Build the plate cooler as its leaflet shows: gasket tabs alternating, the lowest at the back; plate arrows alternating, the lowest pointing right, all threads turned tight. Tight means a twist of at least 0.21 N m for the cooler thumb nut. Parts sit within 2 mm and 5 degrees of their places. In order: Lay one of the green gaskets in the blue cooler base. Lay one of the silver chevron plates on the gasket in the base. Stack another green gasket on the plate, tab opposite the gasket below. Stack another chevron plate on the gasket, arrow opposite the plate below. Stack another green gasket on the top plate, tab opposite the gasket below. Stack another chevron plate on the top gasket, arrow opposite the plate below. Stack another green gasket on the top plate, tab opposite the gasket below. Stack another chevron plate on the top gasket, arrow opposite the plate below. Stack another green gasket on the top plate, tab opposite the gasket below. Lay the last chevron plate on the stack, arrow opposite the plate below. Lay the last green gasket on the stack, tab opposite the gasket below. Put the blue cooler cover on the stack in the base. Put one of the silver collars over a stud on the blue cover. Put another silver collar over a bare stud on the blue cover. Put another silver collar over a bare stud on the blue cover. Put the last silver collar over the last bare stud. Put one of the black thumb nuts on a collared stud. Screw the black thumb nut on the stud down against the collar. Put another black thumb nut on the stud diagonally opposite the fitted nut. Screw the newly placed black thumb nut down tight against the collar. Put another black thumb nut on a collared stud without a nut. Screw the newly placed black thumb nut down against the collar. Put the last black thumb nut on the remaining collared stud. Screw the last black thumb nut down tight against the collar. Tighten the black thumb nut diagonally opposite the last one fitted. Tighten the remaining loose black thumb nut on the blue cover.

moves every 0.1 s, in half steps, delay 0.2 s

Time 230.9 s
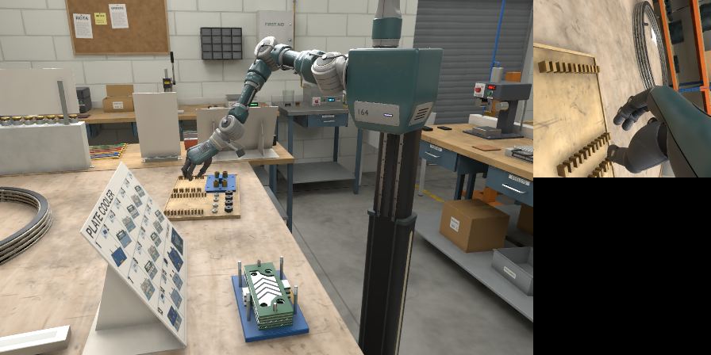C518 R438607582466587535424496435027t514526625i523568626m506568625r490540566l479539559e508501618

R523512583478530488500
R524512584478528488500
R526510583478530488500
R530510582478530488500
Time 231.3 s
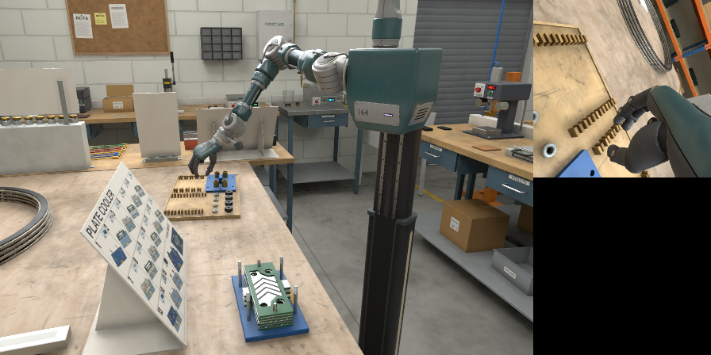C518 R443610599480595525411493454027t514526625i523568626m506568625r490540566l479539559e517501622

R533510582478530488500
R536512582478530488500
R538512582478530488500
R539510576479528489500
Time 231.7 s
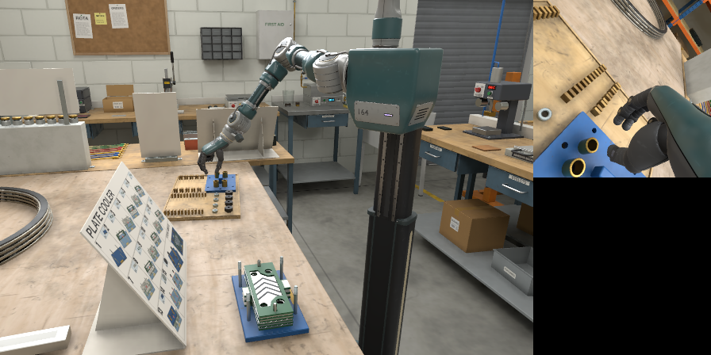C518 R450613616492599512403495476027t514526625i523568626m506568625r490540566l479539559e526502627

R525504548486518494500
R509500516494506497500
hold
hold
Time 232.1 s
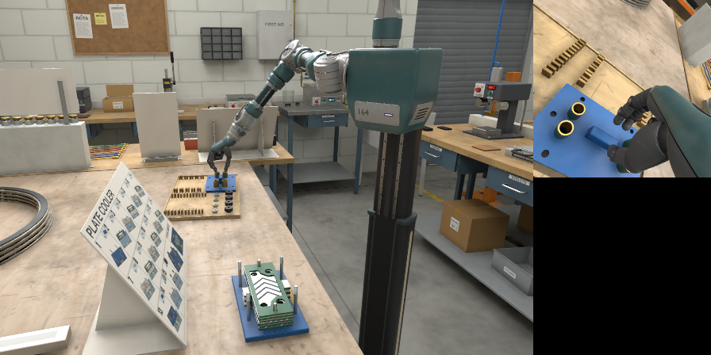C518 R457615628499600499400499492027t514526625i523568626m506568625r490540566l479539559e533504629

hold
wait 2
R499498496
hold
hold
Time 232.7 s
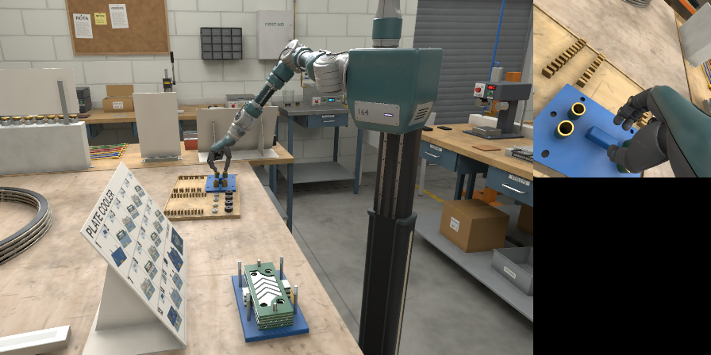C518 R456615628500600500400500492027t514526625i523568626m506568625r490540566l479539559e533504629

hold
R503518492503500500500
R503538489504502499500
R502546490
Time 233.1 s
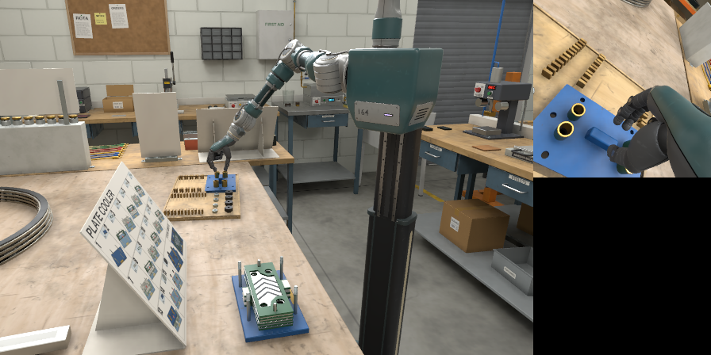C518 R456615628500600500400500492027t514526625i523568626m506568625r490540566l479539559e533504629

R500540494
R502524496
hold
hold
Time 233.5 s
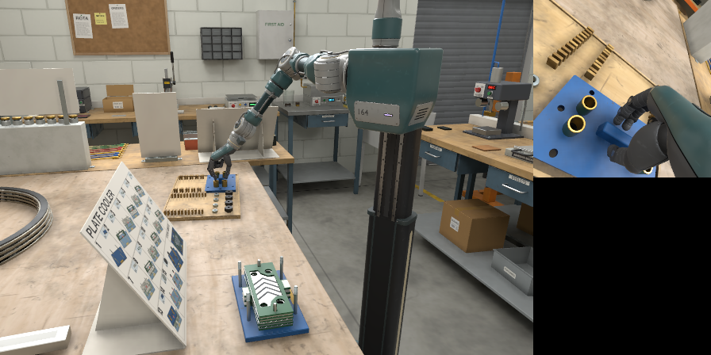C518 R456624627500600501400501492027t514526625i523568626m506568625r490540566l479539559e531510629

Rt501506500i500496500m500497500
Rt501508500i500494500m500495500
Ri500494500m500495500
Rt500506500i500494500m500495500
Rt500506500i500494500m500495500
